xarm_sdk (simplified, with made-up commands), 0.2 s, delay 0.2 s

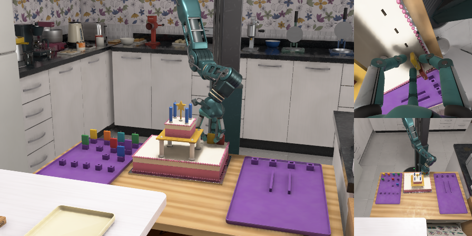R 27 416 99, -2 -9 -100, -99 -12 3, 31, tips 0 -25 152, 21 12 152, -20 12 152. Base. Camera 347 1959 653, -11 -95 -29, -99 12 1
arm.set_servo_cartesian([26.6, 416.3, 99.3, 178.1, -4.9, -82.7])
arm.set_gripper_position(180)
arm.move_thumb(0.0, -24.7, 152.3)
arm.move_index(20.6, 11.9, 152.1)
arm.move_middle(-20.2, 11.7, 152.3)
base.move(0.0, 0.0, 0.0)

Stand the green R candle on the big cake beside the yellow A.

arm.set_servo_cartesian([26.5, 416.1, 114.4, 178.1, -4.8, -82.7])
arm.set_gripper_position(186)
arm.move_thumb(0.0, -24.4, 152.7)
arm.move_index(21.7, 12.8, 152.9)
arm.move_middle(-21.8, 12.5, 152.3)
